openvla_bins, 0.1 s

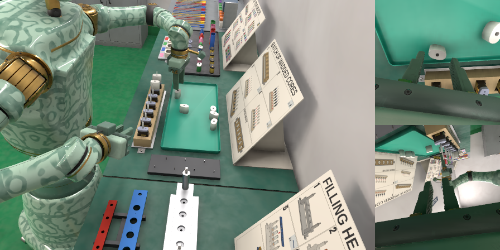R -168 15 815, 30 -26 92, -94 -25 23, 18. L -36 -168 1230, -5 80 60, -34 55 -76, 46. Base. Camera 678, 5 -80 -60

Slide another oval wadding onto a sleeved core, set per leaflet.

128 128 128 128 128 128 42 128 128 128 128 128 128 106 128 128 128
